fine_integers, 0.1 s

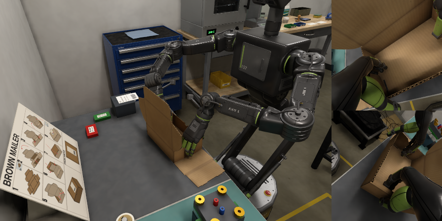R 532 -98 31, 6 -13 -99, -5 99 -13, 11, tips 15 31 125, 23 56 124, 6 58 124, -10 43 53, -22 42 51. L 489 95 30, -23 -8 -97, -96 -13 24, 88, tips 15 6 124, 21 -98 126, 5 -97 125, -14 -95 121, -27 -94 107. Base. Camera 912 670 687, -38 -74 -56, -88 47 -3
53206,-9782,3113,-860,30764,-1976,1107,1503,3100,12499,2332,5599,12426,628,5815,12380,-1024,4304,5328,-2224,4195,5094,48918,9487,3014,22078,-19141,-1829,8802,1494,560,12402,2075,-9802,12575,490,-9683,12549,-1432,-9525,12093,-2731,-9428,10687,0,0,0

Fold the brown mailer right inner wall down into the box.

52718,-10043,1232,-854,30976,-1973,36,1558,4319,12189,2329,5537,12419,627,5823,12378,-1068,4288,5650,-2168,4199,5113,49016,9475,2916,22083,-19058,-1799,8775,1537,429,12434,2074,-9717,12559,368,-9914,12563,-1293,-9353,12114,-2727,-9438,10683,-19,-8,-1
